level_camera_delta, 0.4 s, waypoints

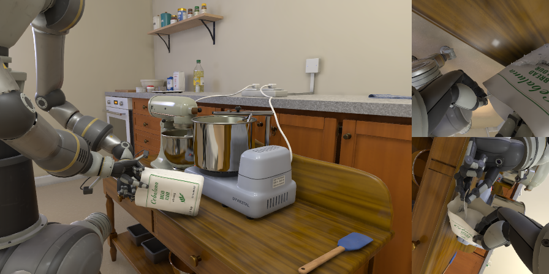R -181 297 797, 85 42 -32, 36 -1 93, 0, tips 13 33 104, 20 43 105, 5 44 105, -9 36 47, -18 35 43. L -234 344 841, 38 7 -92, 4 -100 -7, 0, tips 12 -34 105, 17 -43 105, 7 -43 103, -9 -36 47, -18 -36 43. Camera 408, 0 18 98, 100 1 0

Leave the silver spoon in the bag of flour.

R500500500500501501500t504517492i497491495m500493497r500500500l501500500 L504501500500500499500t502477490i499514493m497511493r500501500l500500500
